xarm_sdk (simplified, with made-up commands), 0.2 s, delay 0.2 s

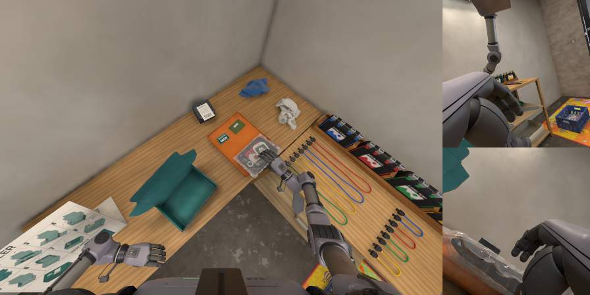R 466 -242 847, 59 57 -57, 41 40 82, 60, tips 15 8 124, 24 82 125, 5 84 125, -14 85 122, -36 85 110. L -18 272 909, -34 -56 -76, -17 83 -53, 30, tips 15 -24 124, 23 -70 125, 5 -69 125, -13 -69 122, -33 -71 109. Base. Head 0 69. Camera 216 0 1685, 36 0 -93, 0 -100 0
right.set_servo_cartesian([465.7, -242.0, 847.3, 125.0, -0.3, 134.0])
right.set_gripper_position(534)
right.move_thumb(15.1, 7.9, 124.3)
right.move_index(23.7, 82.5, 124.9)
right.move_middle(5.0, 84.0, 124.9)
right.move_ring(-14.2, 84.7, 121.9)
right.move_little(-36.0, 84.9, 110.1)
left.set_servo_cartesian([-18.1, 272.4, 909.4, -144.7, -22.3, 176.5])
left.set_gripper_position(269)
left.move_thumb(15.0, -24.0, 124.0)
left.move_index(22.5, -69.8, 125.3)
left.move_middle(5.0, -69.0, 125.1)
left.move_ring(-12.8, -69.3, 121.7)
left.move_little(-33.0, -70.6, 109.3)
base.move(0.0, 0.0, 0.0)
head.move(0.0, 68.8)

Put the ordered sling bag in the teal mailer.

right.set_servo_cartesian([463.8, -243.8, 846.5, 124.9, -0.3, 134.0])
right.set_gripper_position(391)
right.move_thumb(15.2, 7.9, 124.3)
right.move_index(22.1, 65.4, 124.9)
right.move_middle(5.0, 66.4, 125.0)
right.move_ring(-12.6, 67.6, 121.9)
right.move_little(-32.7, 69.9, 109.5)
left.set_servo_cartesian([-18.0, 272.5, 909.4, -144.8, -22.3, 176.5])
left.set_gripper_position(270)
left.move_thumb(15.1, -23.9, 124.0)
left.move_index(22.4, -69.8, 125.3)
left.move_middle(5.0, -69.1, 125.0)
left.move_ring(-13.1, -69.3, 121.7)
left.move_little(-32.6, -70.6, 109.3)
base.move(0.1, 0.0, 0.0)
head.move(-0.1, 68.8)
